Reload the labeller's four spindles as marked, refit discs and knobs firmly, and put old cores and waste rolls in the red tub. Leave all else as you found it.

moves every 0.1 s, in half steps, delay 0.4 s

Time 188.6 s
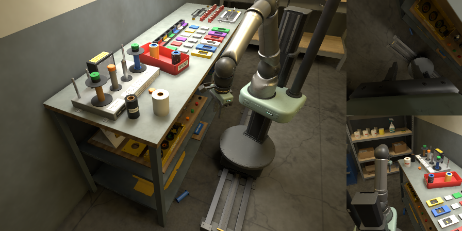C542 R545667437500600500463500593037e594573504

R500540500e500540500
R499540501e500540500
R500540500e500540500
R500540500e500540500
R500540500e500540500
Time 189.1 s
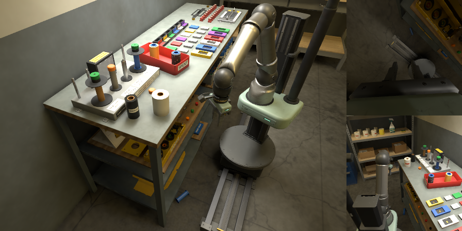C542 R545680436500600500463500593037e594585503

R500540500e500540500
R500538500e501540501
R500538500e501540501
R500540500e501540501
R500542500e500540500
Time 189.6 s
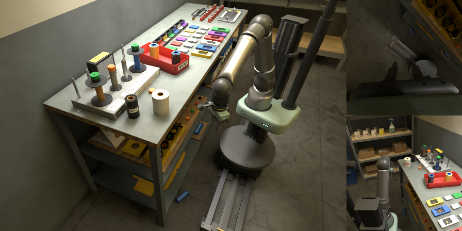C542 R545690436500600500463500593037e594596503

R500540500e500540500
R500540500e500540500
R500540500e500540500
R500540500e500540500
R500542500e500540500
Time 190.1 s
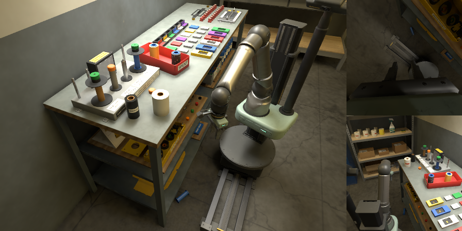C542 R545701436500600500463500593037e594607503

R500540500e500540500
R500538500e501540501
R500534500e503540503
R500528500e504538504
R500522500e503528503
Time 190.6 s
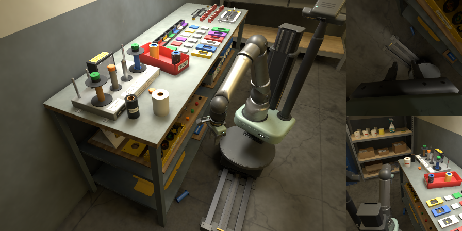C542 R545712437500600500463500593037e594618503

R500514500e500516500
R500508500e500508500
hold
hold
hold
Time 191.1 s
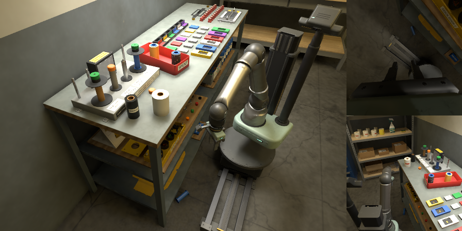C542 R545720437500600500463500593037e595627504

R497518503499496504508
R497540506499494510500
R498570511500492511500
R496592516499492513500
R495606517498492511500
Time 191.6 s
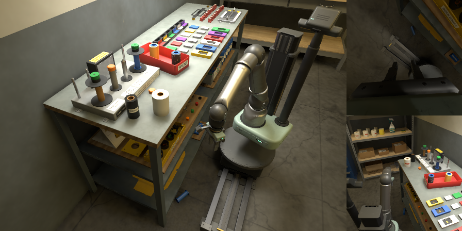C542 R545722437499600500462500593045e595627504

R495608517498492511500
R496608519500494511500
R496606519499494513500
R496608519499492513500
R496608519499492513500
